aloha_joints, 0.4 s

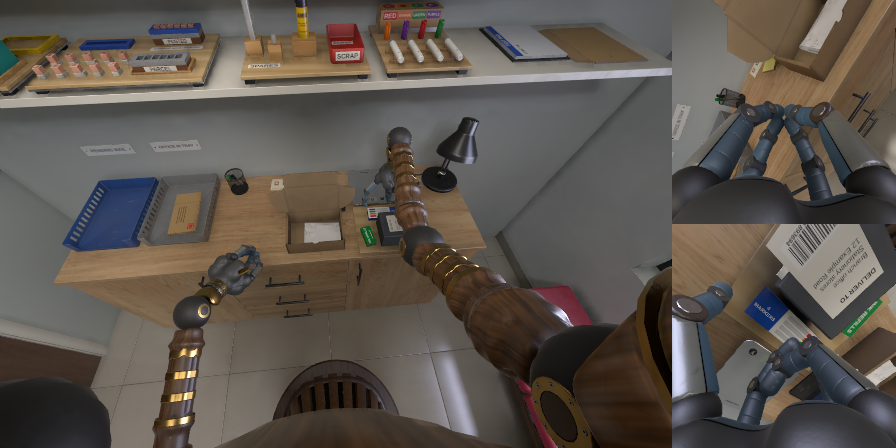R joints 1 41 6 55 -4 -105 -94, 780 -283 916, -16 0 -99, 3 100 0, 173, tips 0 -100 179, -22 0 115, 0 93 179, 16 0 153. L joints -19 -30 24 127 37 -42 56, 551 244 969, 81 -29 -50, -37 -92 -7, 7, tips 0 14 179, 13 0 179, 0 -13 180, -13 0 180. Torso joints 521. Base. Head -5 55. Camera 108 -6 1755, 57 -5 -82, -9 -100 0
[-0.339, -0.529, 0.411, 2.210, 0.639, -0.739, 0.985, 0.04, 0.000, 0.014, 0.179, 0.013, 0.000, 0.179, 0.000, -0.013, 0.180, -0.013, 0.000, 0.180, 0.009, 0.724, 0.102, 0.966, -0.078, -1.839, -1.637, 0.88, 0.000, -0.100, 0.179, -0.022, 0.000, 0.115, 0.000, 0.093, 0.179, 0.016, 0.000, 0.153, 0.521, 0.000, 0.000, 0.000, -0.087, 0.960]

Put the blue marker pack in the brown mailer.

[-0.339, -0.529, 0.411, 2.209, 0.639, -0.739, 0.985, 0.03, 0.000, 0.013, 0.179, 0.013, 0.000, 0.179, 0.000, -0.013, 0.179, -0.012, 0.000, 0.179, 0.005, 0.732, 0.100, 0.878, -0.075, -1.809, -1.624, 0.91, 0.000, -0.100, 0.179, -0.020, 0.000, 0.121, 0.000, 0.098, 0.179, 0.021, 0.000, 0.148, 0.521, 0.000, 0.000, 0.000, -0.087, 0.960]
